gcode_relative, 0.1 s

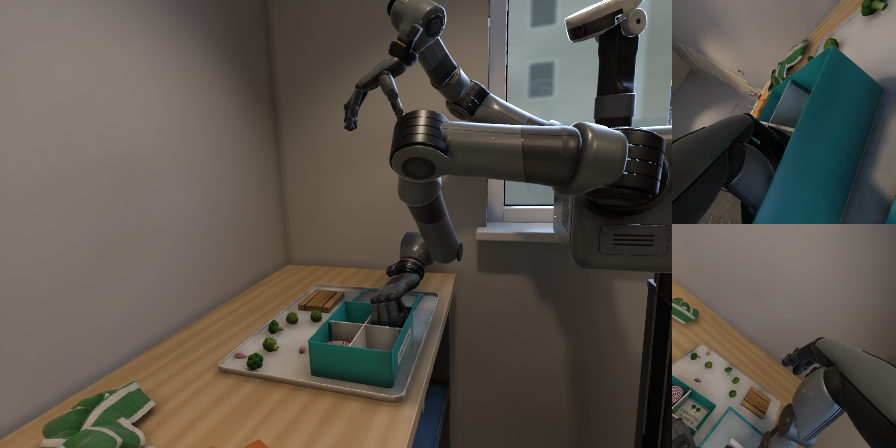R 504 51 477, 0 0 -100, 100 0 0, 96, tips 17 -13 122, 29 106 123, 6 107 125, -18 107 121. L 456 164 34, -17 39 -91, -49 -83 -26, 10, tips 16 -27 123, 25 -62 124, 6 -45 64, -13 -42 56. Base. Camera 271 928 427, 35 -92 -19, -94 -35 -6

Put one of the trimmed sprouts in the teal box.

T2 G91 G1 X0.0 Y0.0 Z0.0 A0.0 B0.0 C0.0 S0.0
T2 M100 (index) 0.4 -1.0 0.3
